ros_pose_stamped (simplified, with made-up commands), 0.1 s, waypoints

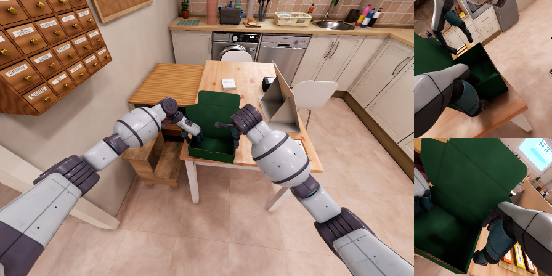R 722 -109 857, -1 -7 -100, 99 -13 0, 72, tips 21 12 154, 30 104 155, 6 104 155. L 754 124 761, 0 -1 -100, 9 100 -1, 4, tips 22 -48 151, 30 -72 153, 6 -74 153. Base. Head 4 48. Camera 200 5 1425, 67 5 -74, 7 -100 0
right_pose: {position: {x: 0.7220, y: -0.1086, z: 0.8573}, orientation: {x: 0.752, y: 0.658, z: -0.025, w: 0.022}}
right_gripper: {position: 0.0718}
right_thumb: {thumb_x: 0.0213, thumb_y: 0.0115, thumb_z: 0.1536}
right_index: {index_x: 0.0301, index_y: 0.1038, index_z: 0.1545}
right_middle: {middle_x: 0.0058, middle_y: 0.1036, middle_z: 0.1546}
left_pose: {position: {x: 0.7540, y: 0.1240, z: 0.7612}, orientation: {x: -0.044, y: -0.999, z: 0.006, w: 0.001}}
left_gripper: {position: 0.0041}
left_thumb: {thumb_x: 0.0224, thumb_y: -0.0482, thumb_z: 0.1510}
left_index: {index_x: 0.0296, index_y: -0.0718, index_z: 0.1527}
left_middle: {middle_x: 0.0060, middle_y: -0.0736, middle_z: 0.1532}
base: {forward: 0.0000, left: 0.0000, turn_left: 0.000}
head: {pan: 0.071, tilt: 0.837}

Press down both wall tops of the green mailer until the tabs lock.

right_pose: {position: {x: 0.7228, y: -0.1084, z: 0.8513}, orientation: {x: 0.748, y: 0.663, z: -0.023, w: 0.021}}
right_gripper: {position: 0.0650}
right_thumb: {thumb_x: 0.0213, thumb_y: 0.0138, thumb_z: 0.1536}
right_index: {index_x: 0.0301, index_y: 0.1005, index_z: 0.1545}
right_middle: {middle_x: 0.0058, middle_y: 0.1019, middle_z: 0.1546}
left_pose: {position: {x: 0.7538, y: 0.1268, z: 0.7522}, orientation: {x: -0.045, y: -0.999, z: 0.000, w: 0.001}}
left_gripper: {position: 0.0010}
left_thumb: {thumb_x: 0.0242, thumb_y: -0.0655, thumb_z: 0.1442}
left_index: {index_x: 0.0292, index_y: -0.0610, index_z: 0.1492}
left_middle: {middle_x: 0.0066, middle_y: -0.0679, middle_z: 0.1504}
base: {forward: -0.0001, left: -0.0002, turn_left: -0.001}
head: {pan: 0.073, tilt: 0.836}
